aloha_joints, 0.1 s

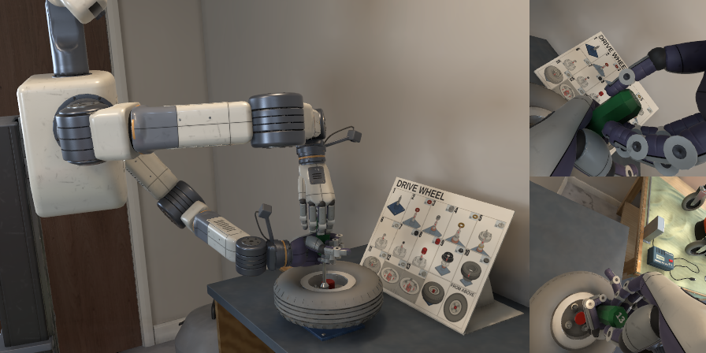R joints 92 23 -102 89 87 -96 164, 551 -101 1106, 5 33 -94, -14 -93 -33, 26, tips 15 27 124, 22 69 125, 4 68 125, -13 64 122, -28 66 109. L joints 36 -1 -80 73 127 70 8, 599 -141 1057, 78 -63 -3, -63 -78 6, 14, tips 15 -7 125, 20 -36 70, 6 -35 69, -10 -33 63, -22 -40 52. Torso joints 879. Base. Camera 85 -1429 1562, 24 94 -24, 96 -26 -6
[0.634, -0.025, -1.388, 1.268, 2.212, 1.221, 0.137, 0.14, 0.015, -0.007, 0.125, 0.020, -0.036, 0.070, 0.006, -0.035, 0.069, -0.010, -0.033, 0.063, -0.022, -0.040, 0.052, 1.608, 0.405, -1.783, 1.549, 1.521, -1.668, 2.862, 0.27, 0.015, 0.027, 0.124, 0.022, 0.069, 0.125, 0.004, 0.068, 0.125, -0.013, 0.064, 0.122, -0.028, 0.066, 0.109, 0.879, 0.000, 0.000, 0.000]

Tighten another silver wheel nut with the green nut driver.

[0.653, 0.052, -1.412, 1.339, 2.228, 1.093, 0.147, 0.17, 0.015, -0.007, 0.125, 0.020, -0.039, 0.067, 0.005, -0.038, 0.064, -0.010, -0.036, 0.061, -0.022, -0.040, 0.052, 1.606, 0.407, -1.780, 1.548, 1.524, -1.666, 2.864, 0.13, 0.016, 0.030, 0.123, 0.022, 0.068, 0.125, 0.004, 0.068, 0.125, -0.013, 0.064, 0.122, -0.028, 0.066, 0.109, 0.879, 0.000, 0.000, 0.000]
